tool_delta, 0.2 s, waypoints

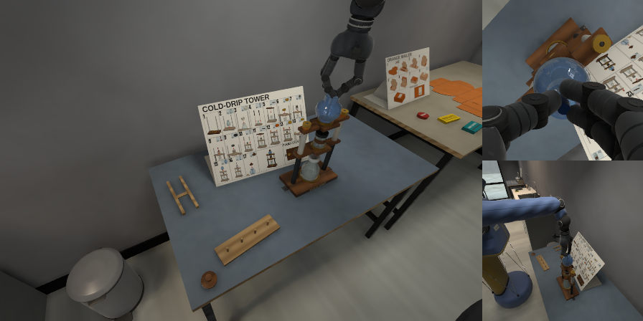R 309 331 686, -3 100 5, -95 -5 30, 1, tips 0 -13 176, 15 6 176, -15 15 179. Base. Head -10 43. Camera 775, 0 69 73, 100 0 0

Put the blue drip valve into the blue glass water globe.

R500500500500500500501t500498500i500502500m500501500 B500500500
